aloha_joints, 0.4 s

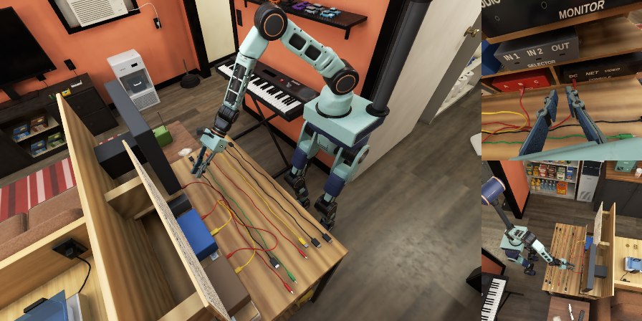R joints 30 44 5 111 -50 -28 22, 650 -176 138, 76 7 -65, 10 -99 1, 21. Torso joints 428. Base. Camera 800 487 889, -32 -58 -74, -80 59 -11
[0.520, 0.761, 0.087, 1.940, -0.881, -0.486, 0.382, 0.15, 0.428, 0.000, 0.000, 0.000]

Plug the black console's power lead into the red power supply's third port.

[0.622, 0.599, 0.204, 2.097, -1.260, -0.529, 0.530, 0.15, 0.428, 0.000, 0.000, 0.000]
